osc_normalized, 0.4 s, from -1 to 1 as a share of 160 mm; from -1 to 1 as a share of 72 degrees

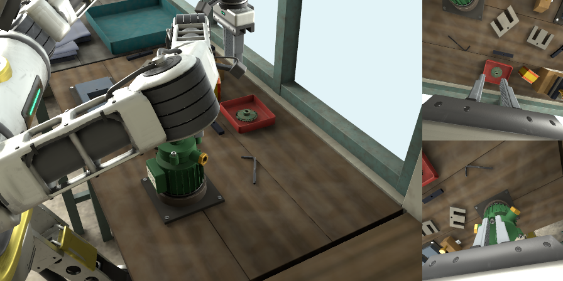R 368 123 159, 0 0 -100, 9 -100 0, 15. L 476 322 216, 0 0 -100, -32 95 0, 34. Base. Camera 326 -605 679, 8 79 -60, 99 -12 -3

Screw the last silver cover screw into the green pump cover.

[0.001, 0.000, 0.002, -0.003, 0.001, 0.702, 0.73, 0.000, 0.000, 0.000, 0.000, 0.000, 0.000, 0.39, 0.000, 0.000, 0.000]
